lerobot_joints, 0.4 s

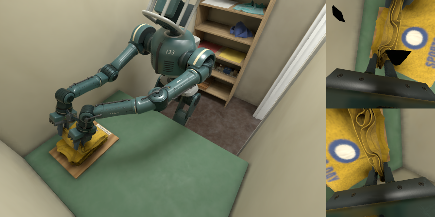R joints 66 -2 -23 41 16 -79 -81, 713 -126 907, 43 3 -90, 90 12 43, 18. L joints 84 -1 -89 36 76 -60 -44, 697 5 908, 43 -15 -89, -90 -12 -42, 21. Torso joints 376. Base. Camera 745 568 1633, -52 -44 -73, -68 74 3
{"right_j1.pos": 65.6, "right_j2.pos": -1.8, "right_j3.pos": -23.3, "right_j4.pos": 41.2, "right_j5.pos": 15.5, "right_j6.pos": -79.4, "right_j7.pos": -80.7, "right_grip.pos": 16, "left_j1.pos": 83.9, "left_j2.pos": -1.3, "left_j3.pos": -89.4, "left_j4.pos": 36.0, "left_j5.pos": 76.1, "left_j6.pos": -59.9, "left_j7.pos": -44.4, "left_grip.pos": 19, "t1.pos": 375.8, "forward.pos": 0.0, "left.pos": 0.0, "turn_left.pos": 0.0}

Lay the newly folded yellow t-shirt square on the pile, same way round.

{"right_j1.pos": 66.4, "right_j2.pos": -2.0, "right_j3.pos": -23.1, "right_j4.pos": 39.5, "right_j5.pos": 15.3, "right_j6.pos": -75.3, "right_j7.pos": -80.9, "right_grip.pos": 69, "left_j1.pos": 84.1, "left_j2.pos": -2.1, "left_j3.pos": -90.2, "left_j4.pos": 34.7, "left_j5.pos": 73.7, "left_j6.pos": -57.1, "left_j7.pos": -44.2, "left_grip.pos": 70, "t1.pos": 375.8, "forward.pos": -0.2, "left.pos": 0.0, "turn_left.pos": 0.0}
